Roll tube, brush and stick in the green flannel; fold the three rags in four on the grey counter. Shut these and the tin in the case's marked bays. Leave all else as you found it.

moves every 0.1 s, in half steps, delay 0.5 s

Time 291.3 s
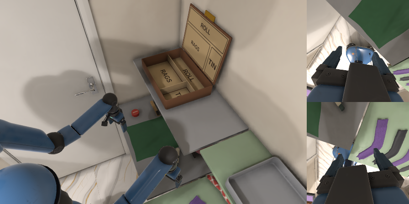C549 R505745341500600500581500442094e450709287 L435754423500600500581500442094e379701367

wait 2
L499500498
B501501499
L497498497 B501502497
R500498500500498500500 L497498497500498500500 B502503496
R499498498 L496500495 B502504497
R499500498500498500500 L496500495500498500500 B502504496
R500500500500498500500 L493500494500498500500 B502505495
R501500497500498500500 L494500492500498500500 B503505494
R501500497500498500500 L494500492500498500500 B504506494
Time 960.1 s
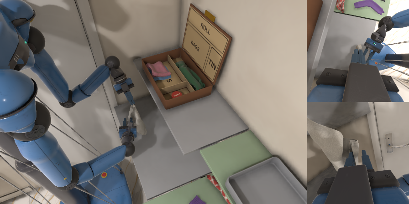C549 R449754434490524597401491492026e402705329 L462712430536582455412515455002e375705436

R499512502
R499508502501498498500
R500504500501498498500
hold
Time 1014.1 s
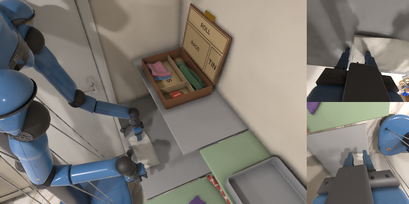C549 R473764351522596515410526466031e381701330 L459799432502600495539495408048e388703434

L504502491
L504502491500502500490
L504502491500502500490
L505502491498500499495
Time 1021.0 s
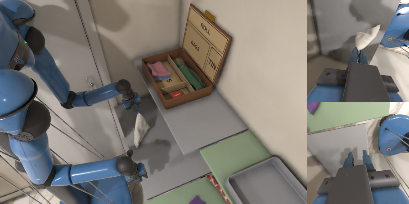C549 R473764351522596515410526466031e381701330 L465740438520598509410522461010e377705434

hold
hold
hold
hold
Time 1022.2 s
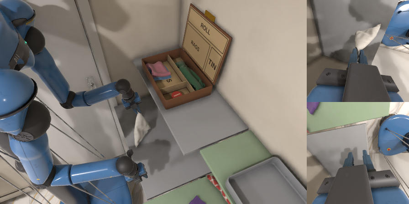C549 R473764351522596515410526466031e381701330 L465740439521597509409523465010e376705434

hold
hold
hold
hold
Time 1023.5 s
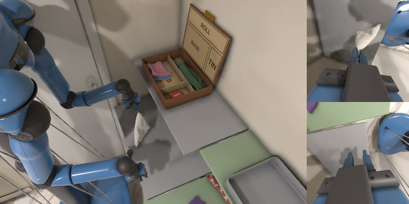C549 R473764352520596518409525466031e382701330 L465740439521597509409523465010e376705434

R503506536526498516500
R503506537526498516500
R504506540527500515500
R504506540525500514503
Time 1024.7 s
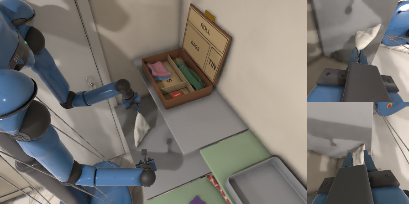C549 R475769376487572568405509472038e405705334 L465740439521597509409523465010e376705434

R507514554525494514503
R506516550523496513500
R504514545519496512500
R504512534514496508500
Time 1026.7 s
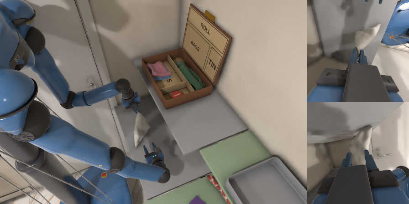C549 R478775402466531589407500464041e450694342 L465738438521597509408523468010e376705434

R493486495504500501500 L496482499507524498500
R493488497 L494486498506524500500
R494492498 L494488498508524501500
R494494498 L496492499507524503500
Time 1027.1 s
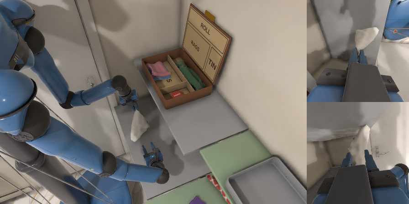C549 R477772401465529589407500464041e442698339 L463731438524597509404525485010e375705434

R494494498 L498494499506524502500
R494492498502500501500 L498492499506524502500
R494492498 L496492499507524503500
R494494500 L496494499507524503500
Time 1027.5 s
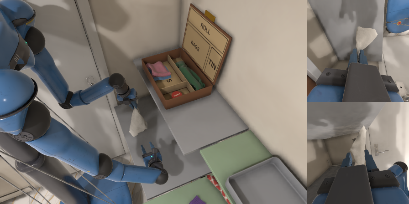C549 R475769400465527590407500464041e437700338 L462728438526596510403525504010e374705434

R494494500 L498494499506524500500
R496494499 L498494499506524500500
R496494499 L498494499506524502500
R494496498502500501500 L498496499507524503500
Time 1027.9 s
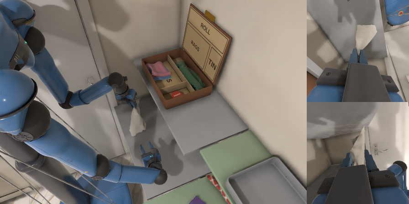C549 R474768399465527590407500464041e434701338 L461726437526596510405523524009e374705434

R494496500 L498496499507524503500
R496494500 L496496499506524502500
R496494499 L498494499506524502500
R496496499502500501500 L498496499507524503500
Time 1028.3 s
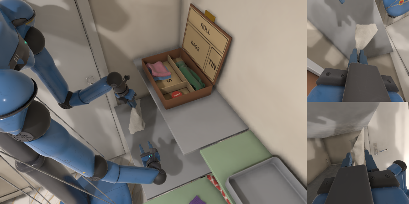C549 R473766399465526590407500464041e431702337 L461725437526596510411520542009e374705434

R496498500 L498496499507524503500
R496498500 L498498499506524502500
R496498500 L500498500506524500500
R497498501 L500498500506524500500
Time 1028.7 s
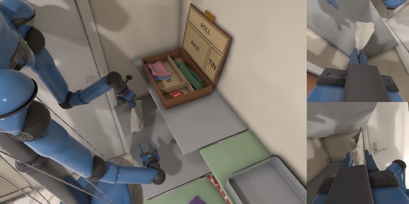C549 R472765399465526590407500464041e429702337 L461724437526596510421516559009e374705434

R497498501 L498498499507524503500
R497498501502500501500 L498498499506522502500
R497498501 L500498500506518502500
L500500500504514501500
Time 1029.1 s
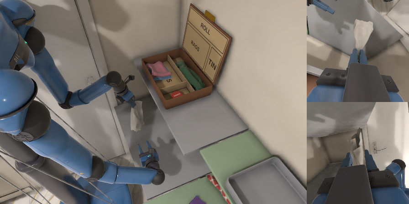C549 R471765399465525590407500464041e428703337 L460724437527596510433511573009e374705434

L500500500502510501500
hold
hold
hold
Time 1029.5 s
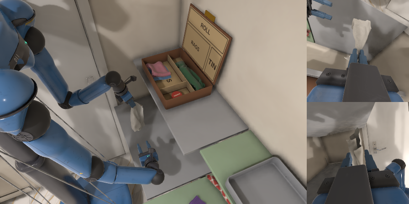C549 R471765399465524590407500464041e428703337 L460723437527596510446506584009e374705434

hold
hold
hold
hold
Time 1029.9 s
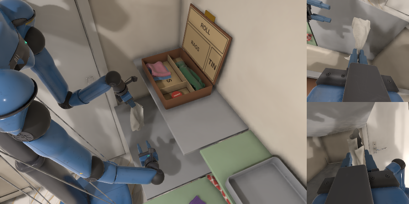C549 R471765399465524591407500464041e428703337 L460723437527596510452504587009e374705434

hold
hold
hold
hold
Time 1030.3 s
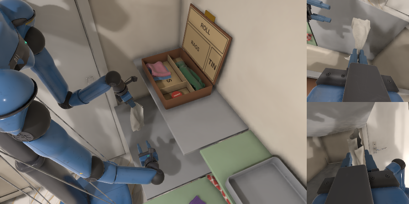C549 R471765399465524591407500464041e428703337 L460723437527596510452504587009e374705434

hold
hold
hold
hold
hold
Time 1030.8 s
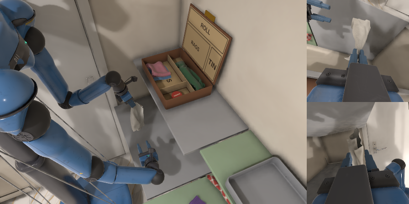C549 R471765399465524591407500464041e428703337 L460723437527596510452504587009e374705434

R497496501 L500500500498490499500
R496490500498502499500 L500500500494478498500
R493486497496504499500 L498500499491468496500
R491484495496506499500 L498498499489460496500
R491482496496506499500 L498498499487452495500
R493482497496504499500 L500498500483444493500
R493482497498504499500 L500500500481436493500
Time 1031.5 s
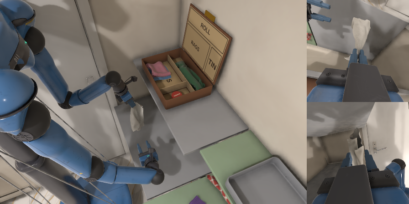C549 R471764399465524591407500464041e427703337 L460723437527596511449505586009e374705434

R493482497498504499497 L500500500481432493500
R491484496496504500500 L500500500481432493500
R491482496496504500500 L500500500481430493500
R493480497498506499500 L500500500479430492500
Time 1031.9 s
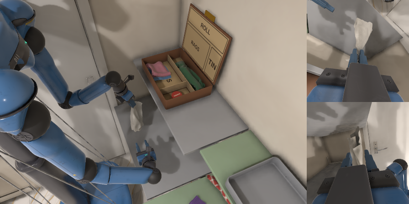C549 R469761399469527591405500467041e419704335 L460723437527596511426513566009e374705434

R493482497498506499500 L500498500479430492500
R493482497496504499500 L500498500481430493500
R493482497496504499500 L500500500481430493500
R493482497496504499500 L500500500479430492500
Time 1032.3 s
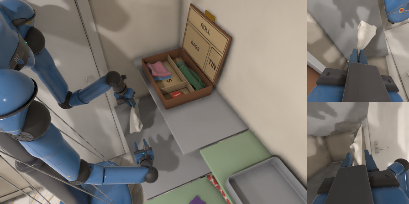C549 R467757398472530591405499470041e412705334 L460723437527596510405525520009e374705434

R493484497496504499500 L500500500479430492500
R492482499496504499500 L500500500479430492500
R492482499498506499500 L500500500481430493500
R493482497498506499500 L498498499481430493500
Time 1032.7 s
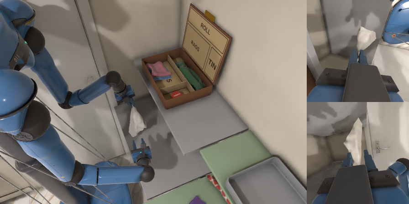C549 R465753397475533591403499474038e406705334 L460723437527596511411529465010e374705434

R493482497496504499500 L498498499479430492500
R494482498496504499500 L500500500479430492500
R493484497496504499500 L500500500481430493500
R493482497496504500500 L500500500481430493500
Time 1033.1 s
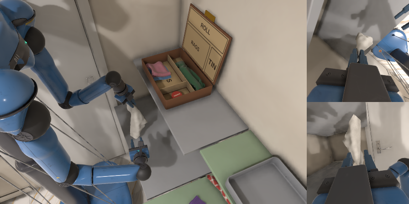C549 R464749397479536591403500477038e401705333 L460723437527596510444524421010e374705434

R492482499496504500497 L500500500479430492500
R494482500498506499500 L500498500479430492500
R494482498498506499500 L500498500481430493500
R493482497496504499500 L500500500481430493500
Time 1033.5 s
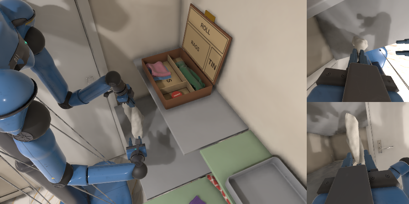C549 R462745396483538591402500481038e396704332 L460723437527596510494512401010e374705434

R494482500496504500500 L500500500479430492500
R493482502496506500500 L500500500479432492500
R491482501496506499500 L500500500481432493500
R492482499496504499500 L500500500481430493500
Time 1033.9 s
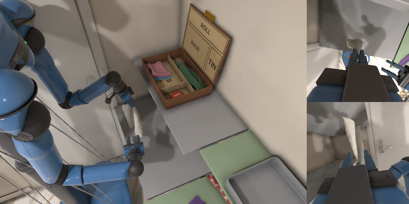C549 R461742396486541590401500485035e391703331 L460723437527596510546497411010e374705434

R494482500496504500500 L498498499479430492500
R493482502497506501500 L500498500479430492500
R493482502498506499500 L500500500481430493500
R491482501496504499500 L500500500481434493500
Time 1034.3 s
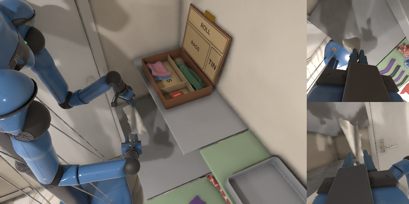C549 R459738396490544589401500489035e387702330 L460723437527596510584482448010e374705434

R492482503496504500497 L500500500483440493500
R492482503496506500497 L500498500485444494500
R493482502496506499500 L500498500487450495500
R493482502496504499500 L500500500487456495500
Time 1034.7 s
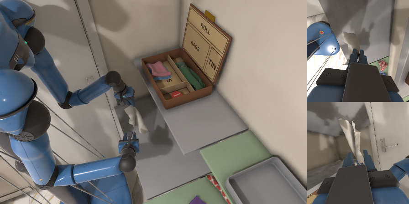C549 R458734396493546588400500493035e383701329 L460723437527596510596473501010e374705434

R492482503496504500500 L500500500489464496500
R492484503497504501500 L498500499493470497500
R493486502498504499500 L498500499494474498500
R496490500 L500500500494480498500
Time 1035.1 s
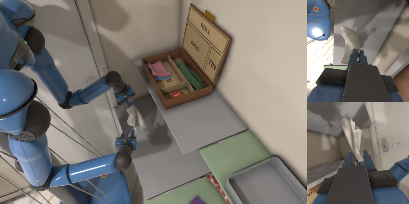C549 R456730396497549587400500497032e380700328 L460723437527596510583472548009e374705434

R497492501498502499500 L500498500494486498500
hold
L500500500500498500500
hold
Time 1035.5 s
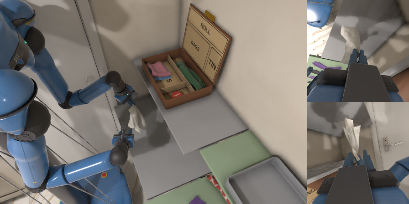C549 R454726397500552586400500500032e377699326 L460723437527596510564474572009e374705434

hold
hold
hold
hold
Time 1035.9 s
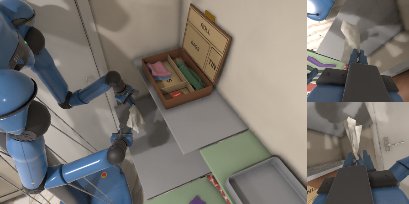C549 R454724397502553585400501502032e376699324 L460723437527596510555476580009e374705434

hold
hold
hold
hold
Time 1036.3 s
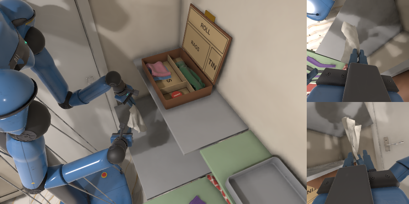C549 R454725397502553585400501502032e376699325 L460723437527596510555476580009e374705434

hold
hold
hold
hold
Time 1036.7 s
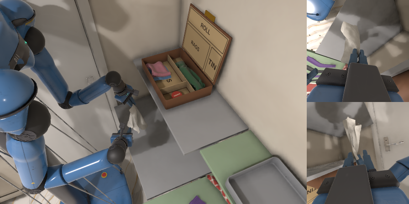C549 R454725397502553585400501502032e376699325 L460723437527596510555476580009e374705434

hold
hold
hold
hold
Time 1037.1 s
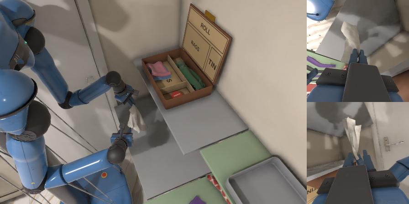C549 R454725397502553585400501502032e376699325 L460723437527596510555476580009e374705434

hold
hold
hold
hold
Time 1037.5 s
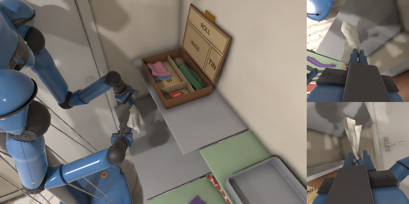C549 R454725397502553585400501502032e376699325 L460723437527596510555476580009e374705434

hold
hold
hold
hold
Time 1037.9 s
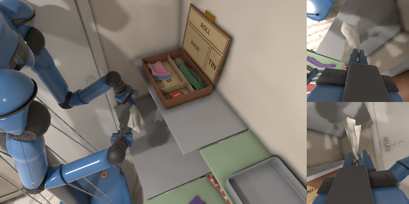C549 R454725397502553585400501502032e376699325 L460723437527596510555476580009e374705434

hold
hold
hold
hold
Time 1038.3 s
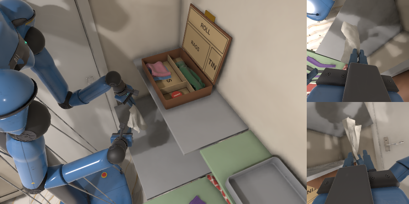C549 R454725397502553585400501502032e376699325 L460723437527596510555476580009e374705434

hold
hold
hold
hold
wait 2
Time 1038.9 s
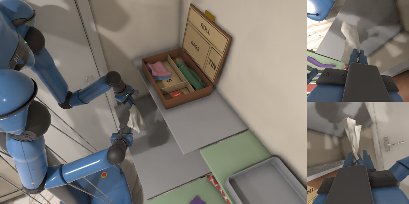C549 R454725397502553585400501502032e376699325 L460723437527596510555476580009e374705434

hold
hold
hold
R501498509503500499500
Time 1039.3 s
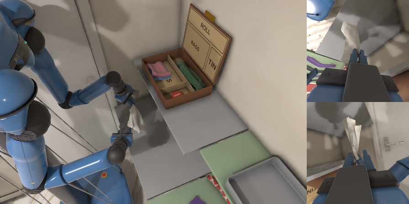C549 R454725397502553585400501502032e376699325 L460723437527596510555476580009e374705434

R501494520503502497500
R502492529505502493500
R504490534505504491497
R505490536508504490500
R504490538508504490500
R504490538508504490500
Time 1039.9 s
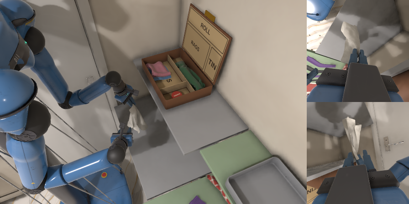C549 R454724398502552585400501502032e376699324 L460723437527596510555476580009e374705434

R505488536508504490500
R505488536507504492500
R505490536507504492500
R504490534507502492500
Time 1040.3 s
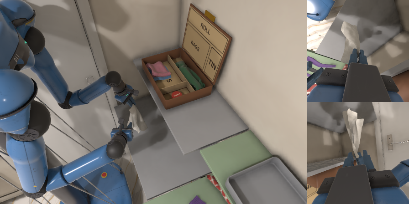C549 R455723405507548587400507504032e378699320 L460723437527596510555476580009e374705434

R504492529505502493500
R503494520505502493497
R501496513
R502496507
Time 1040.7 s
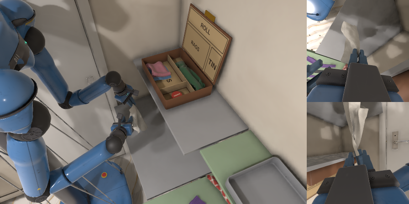C549 R456720413513543589401513508029e382699317 L460723437527596510555476580009e374705434

R501498503
hold
hold
hold
